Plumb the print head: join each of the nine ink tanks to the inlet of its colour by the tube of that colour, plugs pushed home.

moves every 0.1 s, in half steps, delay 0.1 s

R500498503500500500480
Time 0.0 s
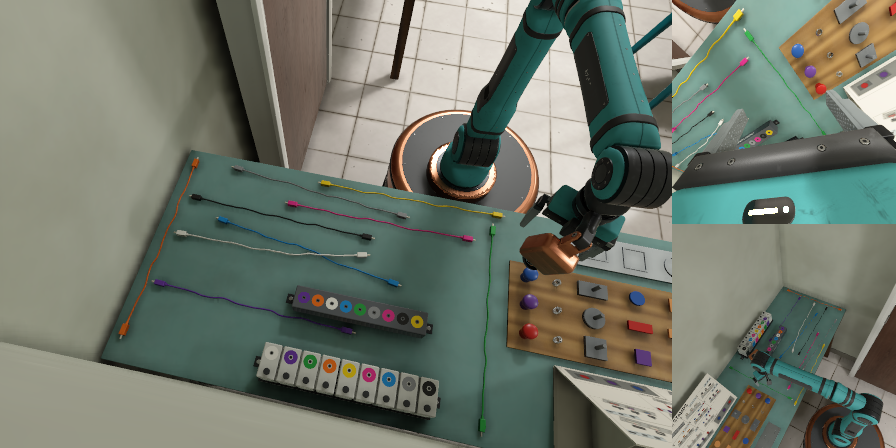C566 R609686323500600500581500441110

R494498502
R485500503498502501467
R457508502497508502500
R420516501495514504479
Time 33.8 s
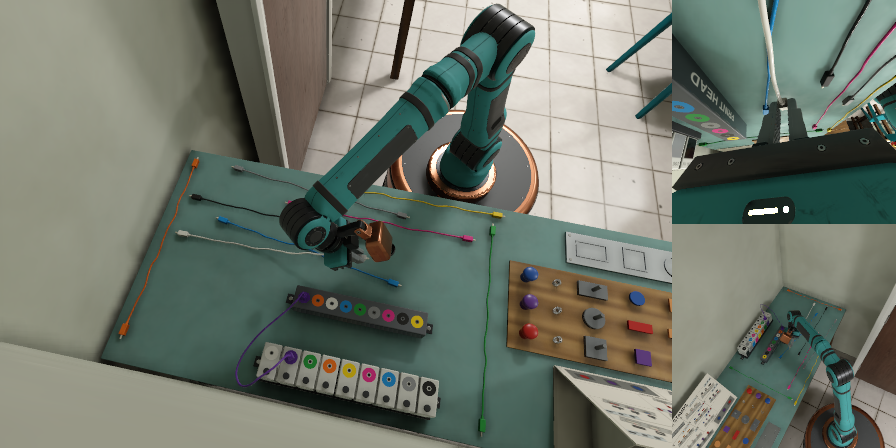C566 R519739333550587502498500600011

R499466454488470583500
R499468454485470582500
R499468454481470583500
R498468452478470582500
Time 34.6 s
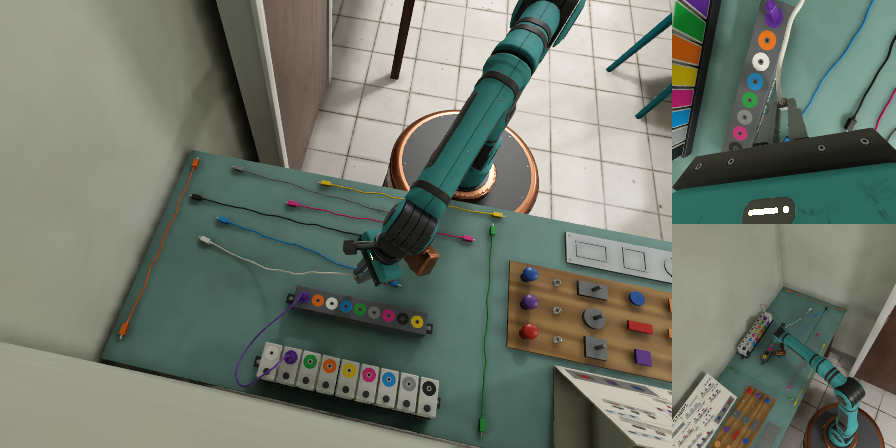C566 R516730317461591486464500593011

R411528431483484534500
R433526455490492520500
R467514482
R488506497
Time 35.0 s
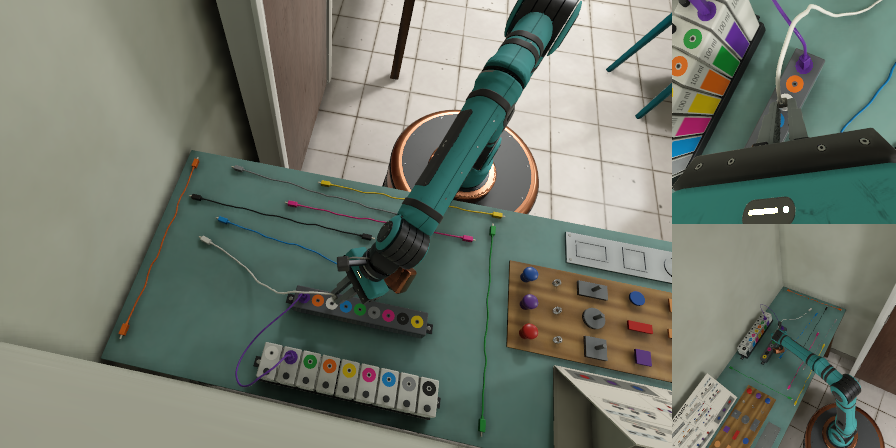C566 R503733306446580474456500590011

hold
hold
hold
hold
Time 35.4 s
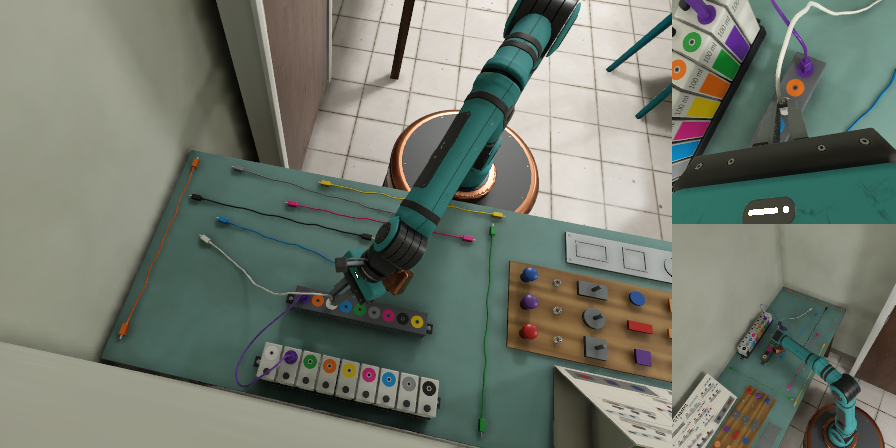C566 R502734306445579473456500590011

hold
hold
hold
R500498503
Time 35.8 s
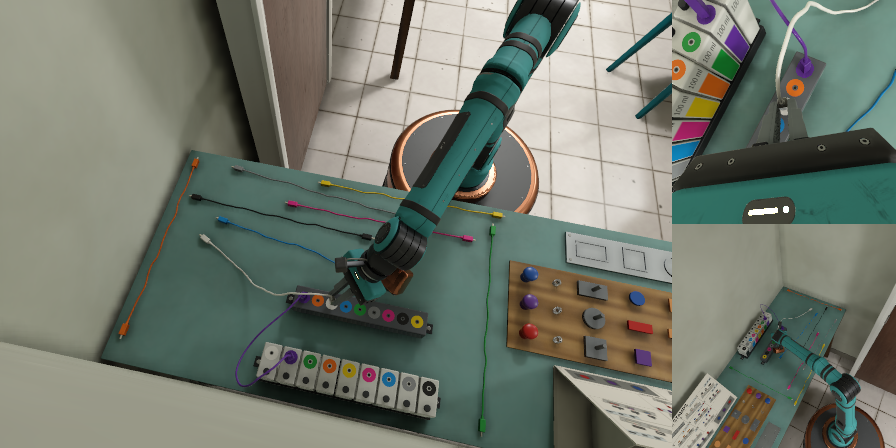C566 R502734306445579473456500590011

hold
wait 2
R499502498
R499508496
R499514496
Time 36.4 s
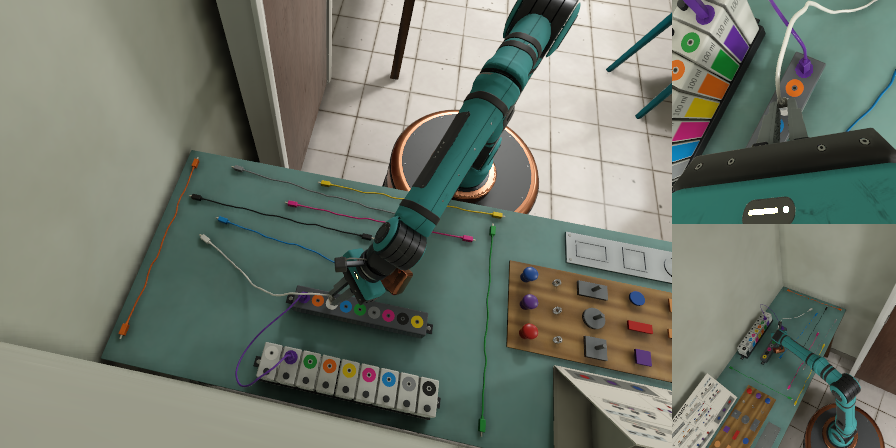C566 R501734306445579473456500590011

R502516499
R500520500
R500522500
R500524500
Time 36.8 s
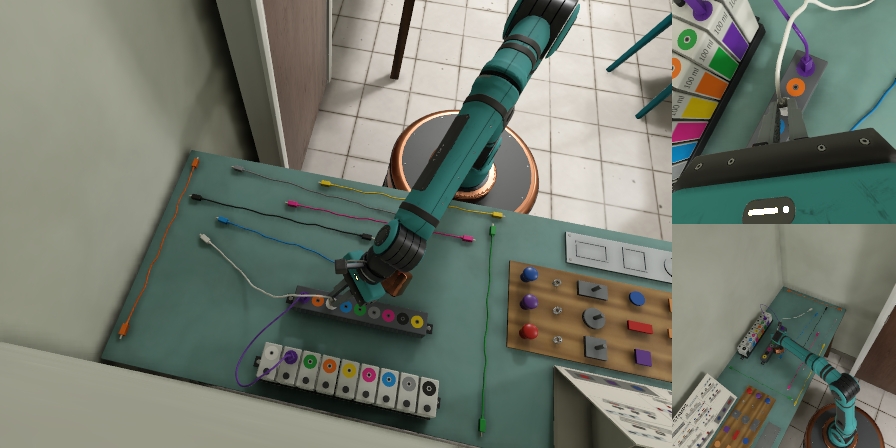C566 R501736306445579473456500590011

R500524500
R500518500
hold
hold
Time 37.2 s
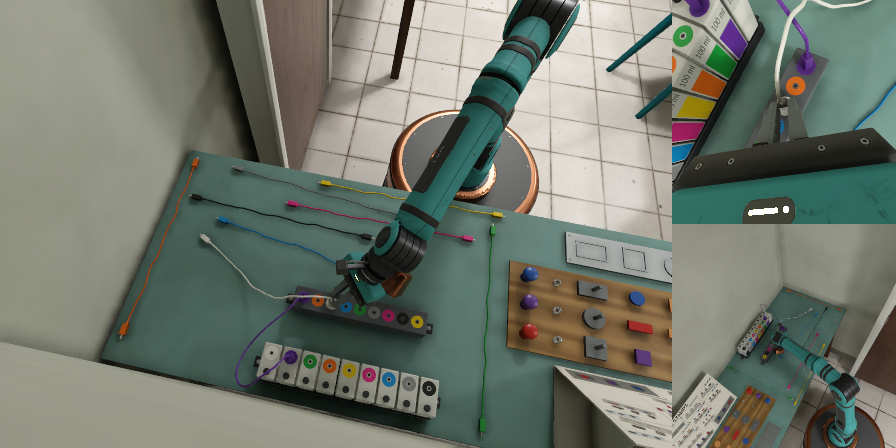C566 R502738306444578473456500590011

R500506500
R500496500
R500494500
hold
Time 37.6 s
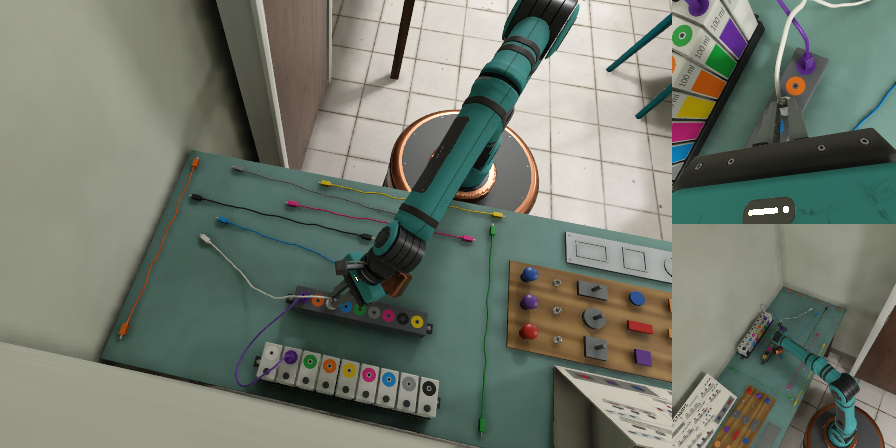C566 R501738306445579474456500590011

hold
R500494500498498501510
R500494500498498501509
hold
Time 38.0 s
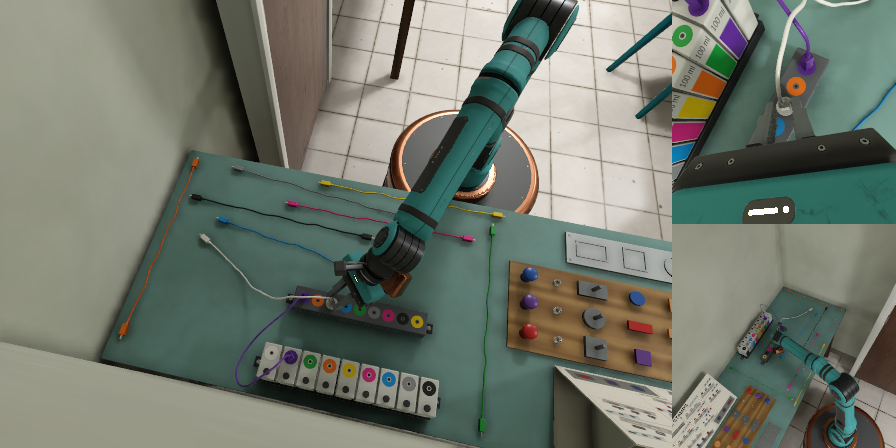C566 R501737305445579473456500590021

hold
R502496503
R513488508
R524476517502502499500
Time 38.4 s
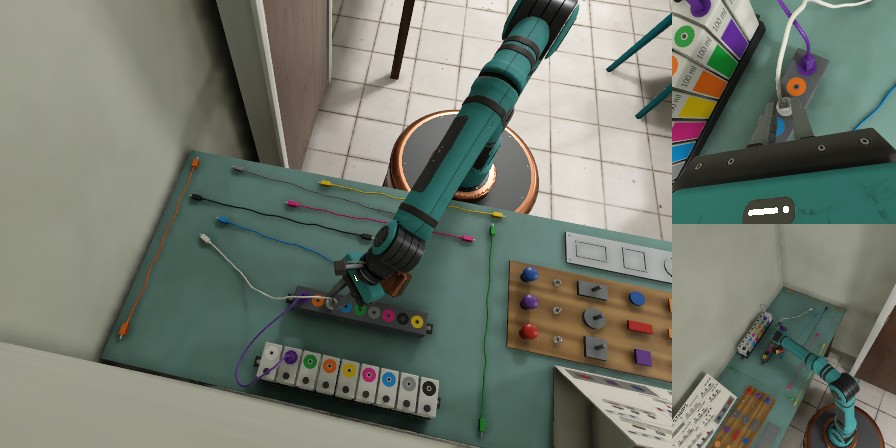C566 R501737305445579473456500590020

R544452537505512489500
R550434560510528476500
R526428580514556451500
R487438588516582427500
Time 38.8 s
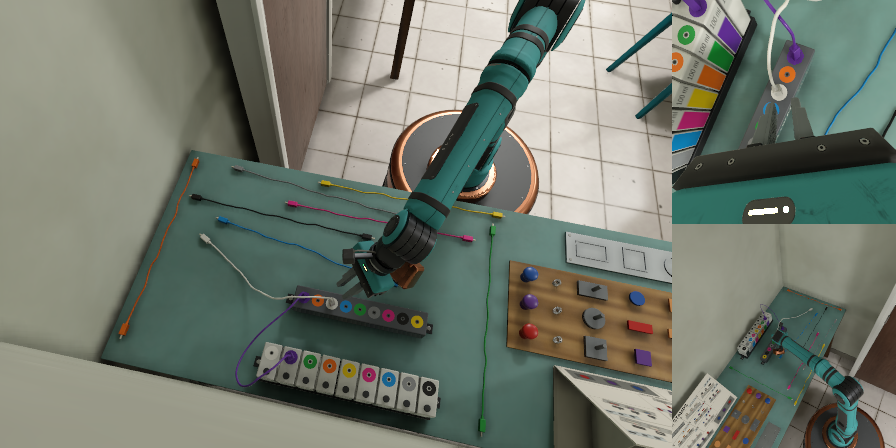C566 R508730312449584480464500593020

R449458583508602418500
R425476571500614424500
R413490557492620444500
R407502545490622463507
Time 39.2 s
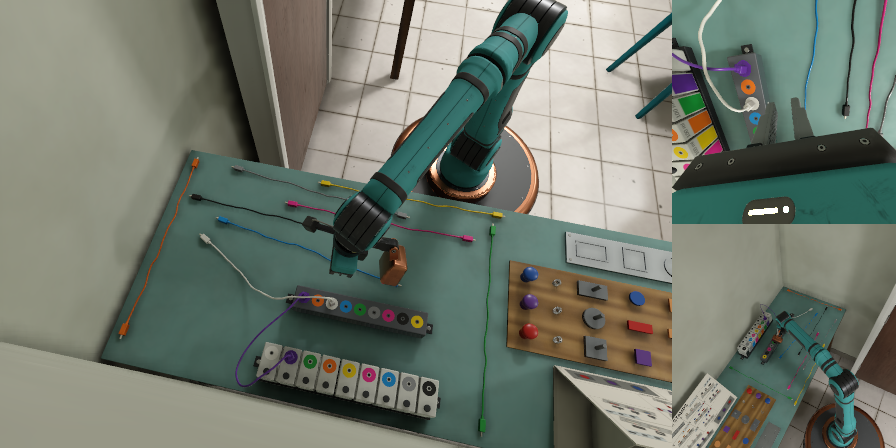C566 R500723325485599501521502598020

R404510535491622477500
R403512530488622484500
R403512530487622489500
R403512530484622492500
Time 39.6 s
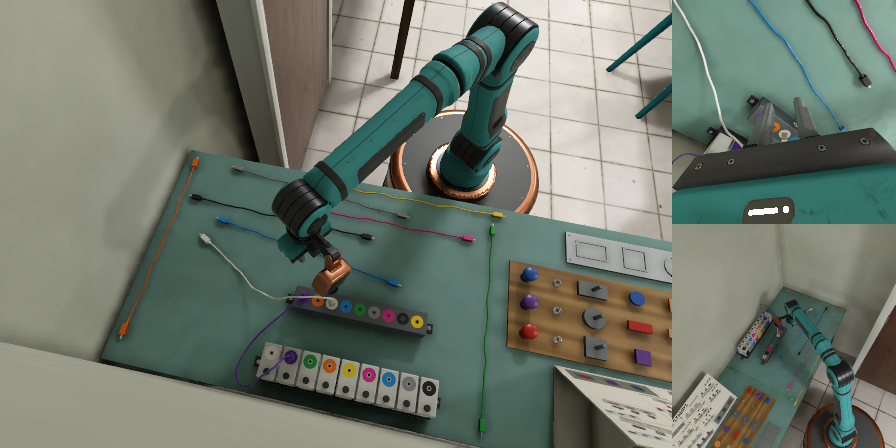C566 R484725331501600499580500560027

R405512529482622496500
R405514529482622498500
R405512529482622503500
R405512529482620506500
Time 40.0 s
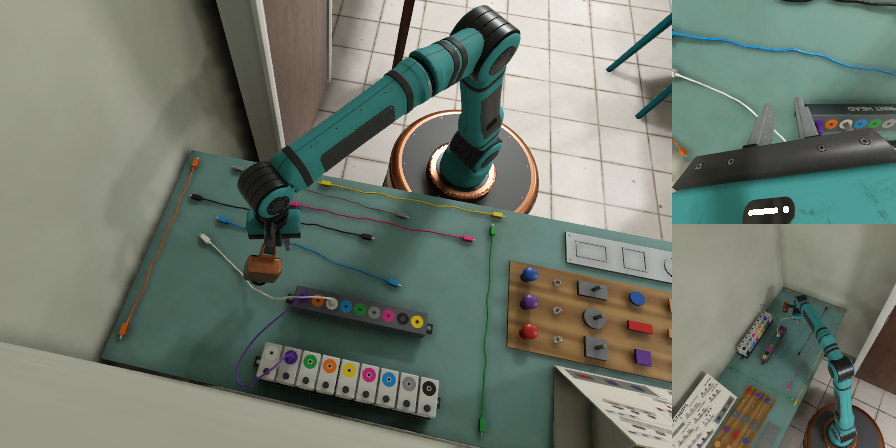C566 R468727336500599489600499494027

R405512529484620509500
R405514529487620512500
R405514529488622514500
R404512527490622517500
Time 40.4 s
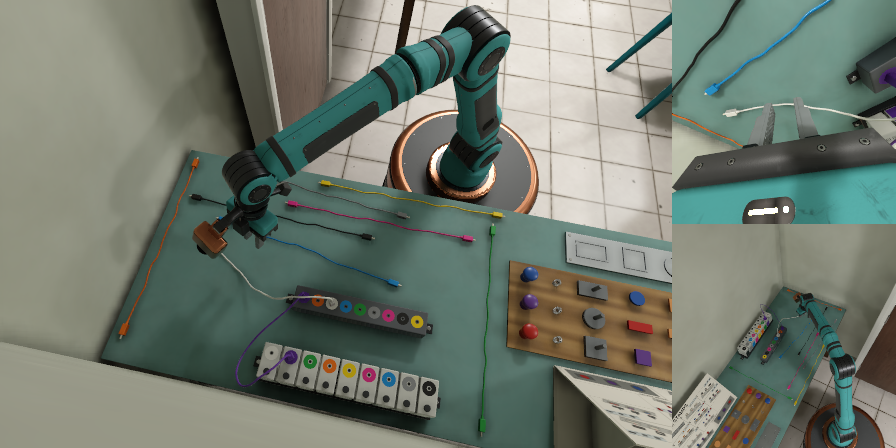C566 R452730341487598485572499431027

R405510529492622520500
R405510526495620521500
R405512526499620523500
R405514526502620520500
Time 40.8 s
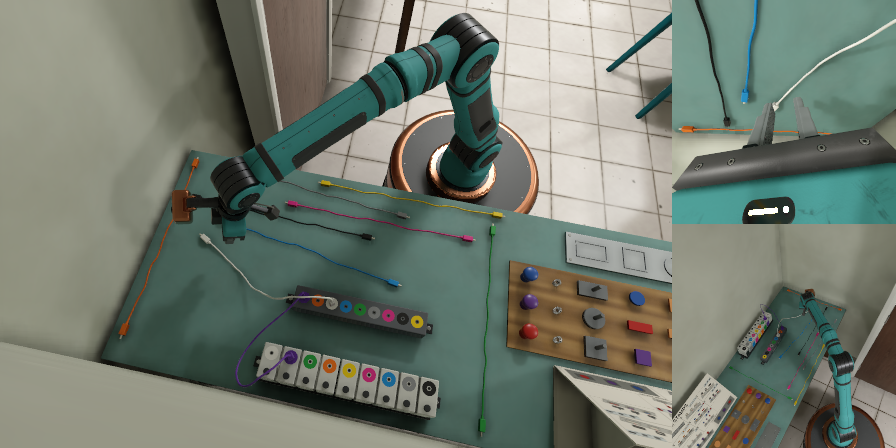C566 R436732346470595496510499401027

R410522525507614520500
R420530523507602517500
R441532518508576514500
R464530511506548508500
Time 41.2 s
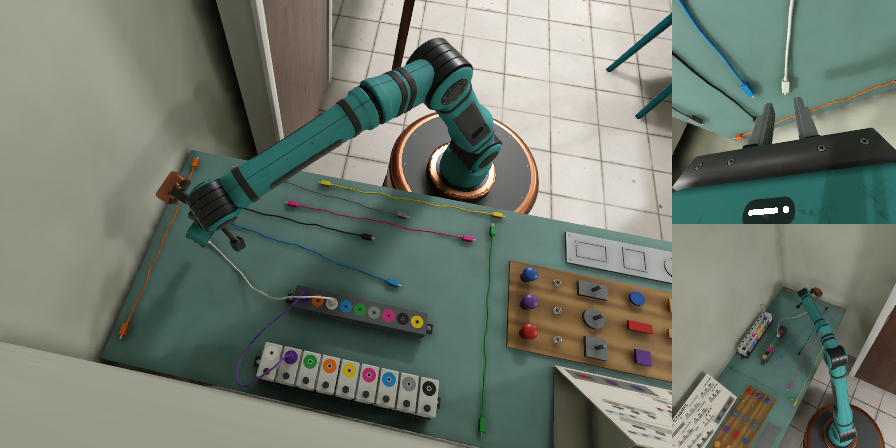C566 R421737350466592520449500414027

R485518506504524505500
hold
hold
hold
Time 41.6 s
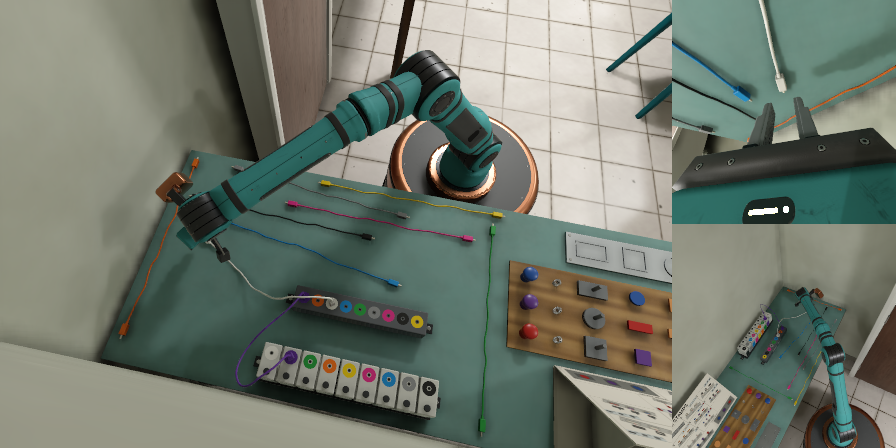C566 R418740351467591527436499423027

hold
hold
hold
R504496499
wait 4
